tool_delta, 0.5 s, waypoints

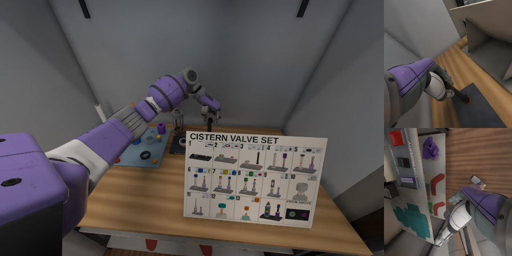R 121 662 -101, -75 13 65, 22 97 6, 96, tips 15 -12 123, 21 106 124, 4 106 125, -13 107 122. L 86 346 498, 1 100 0, -99 1 11, 11, tips 15 -32 124, 24 -58 126, 6 -60 125, -10 -43 56. Base. Head 35 37. Camera 1339, 0 61 79, 100 0 0

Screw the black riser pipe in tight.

R500500500t500500500i500500500m500500500r500500500 L500499499499499479506t500504500i500497500m500496500r500501501 B500500500
